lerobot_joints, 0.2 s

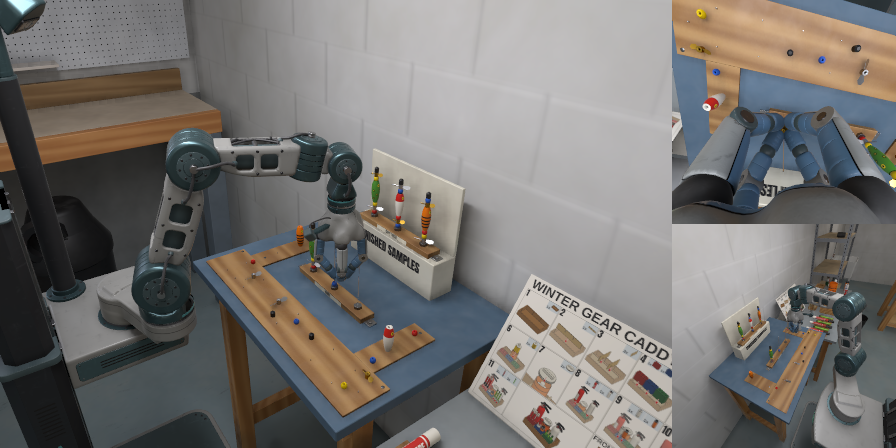R joints 75 -55 12 91 1 76 -79, 459 -290 155, 0 -1 -100, 53 85 0, 6, tips 0 -13 157, 13 0 157, 0 13 158, -13 0 157. Torso joints 550. Base. Camera -91 -1057 784, 50 72 -47, 82 -57 1
{"j1.pos": 74.8, "j2.pos": -55.2, "j3.pos": 12.4, "j4.pos": 91.4, "j5.pos": 1.3, "j6.pos": 76.2, "j7.pos": -78.7, "grip.pos": 4, "thumb_x.pos": 0.0, "thumb_y.pos": -12.6, "thumb_z.pos": 157.1, "index_x.pos": 13.5, "index_y.pos": 0.0, "index_z.pos": 157.4, "middle_x.pos": 0.0, "middle_y.pos": 12.6, "middle_z.pos": 157.5, "ring_x.pos": -13.2, "ring_y.pos": 0.0, "ring_z.pos": 157.3, "t1.pos": 549.8, "forward.pos": 0.0, "left.pos": 0.0, "turn_left.pos": 0.0}

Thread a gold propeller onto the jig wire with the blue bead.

{"j1.pos": 68.8, "j2.pos": -54.5, "j3.pos": 11.2, "j4.pos": 88.1, "j5.pos": -1.0, "j6.pos": 80.5, "j7.pos": -66.8, "grip.pos": 0, "thumb_x.pos": 0.0, "thumb_y.pos": -8.0, "thumb_z.pos": 154.8, "index_x.pos": 5.8, "index_y.pos": 0.0, "index_z.pos": 153.6, "middle_x.pos": 0.0, "middle_y.pos": 4.5, "middle_z.pos": 153.7, "ring_x.pos": -5.6, "ring_y.pos": 0.0, "ring_z.pos": 153.4, "t1.pos": 549.7, "forward.pos": 0.0, "left.pos": 0.0, "turn_left.pos": 0.0}
